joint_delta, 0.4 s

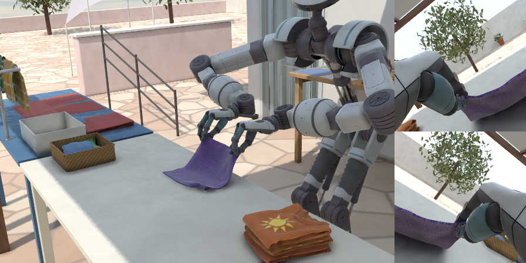R joints 94 50 -103 134 -18 -85 100, 652 -105 122, 64 1 -77, 77 1 64, 0, tips 22 53 153, 29 69 156, 4 59 153. L joints 94 51 -103 134 -18 -85 100, 647 110 122, 63 0 -78, -78 1 -63, 0, tips 23 -46 154, 31 -64 155, 7 -61 153. Torso joints 449. Base. Camera 1618 1519 747, -47 -83 -30, -86 51 -5

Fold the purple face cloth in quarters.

R598496568463765563425501t504537482i499473488m502490495 L596497571460765562426500t503461482i498527487m500508495 B500500500
